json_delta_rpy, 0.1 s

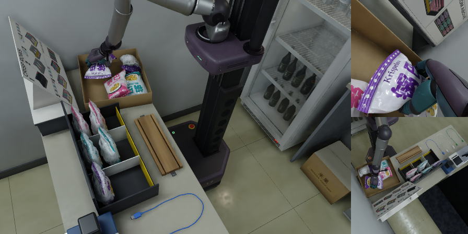R 511 -332 901, -17 -27 -95, 92 -39 -5, 68, tips 16 4 124, 21 89 126, 4 86 126, -12 84 122, -27 84 109. Base. Camera 683 838 1896, -32 -55 -77, -90 42 8

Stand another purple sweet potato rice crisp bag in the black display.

{"arm": {"position": {"x": -2.3, "y": 0.1, "z": 18.6}, "grip": 0.56}}
